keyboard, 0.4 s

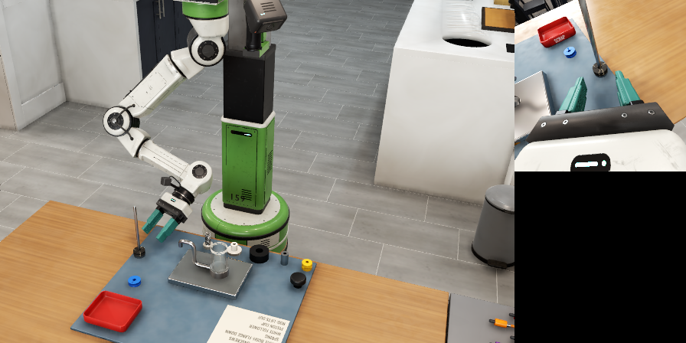R -281 1021 1364, -57 50 -66, -76 0 65, 54. Base. Camera 1078, 1 51 86, 100 -2 0

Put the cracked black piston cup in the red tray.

> a28 f15 s33 x8
